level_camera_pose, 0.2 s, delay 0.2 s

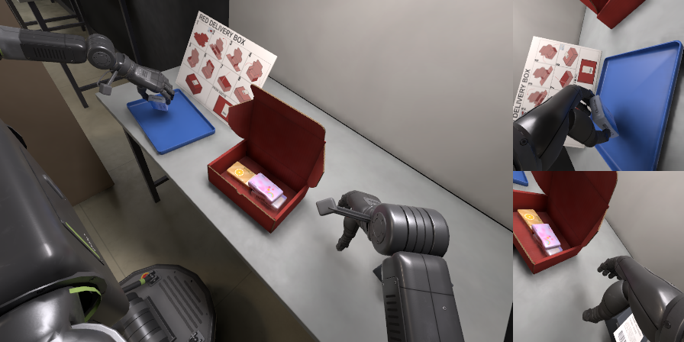R 246 471 240, 0 100 0, 28 0 96, 84, tips 15 -3 124, 21 96 125, 4 96 125, -12 96 121, -28 97 106. L -290 551 733, -1 93 37, -100 0 -2, 48, tips 15 -15 124, 21 -79 126, 4 -79 125, -12 -73 122, -27 -75 109. Base. Camera 635, 9 78 62, 99 -11 0
R562618310500600500528500596084t500500500i500500500m500500500r500500500l500500500 L427638433499593537400500498048t500500500i500500500m500500500r500500500l500500500 B500500500

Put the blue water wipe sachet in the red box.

Rt500501500m500499500 L431637433487593535406500465047t500499500i500501500m500499500l500499500
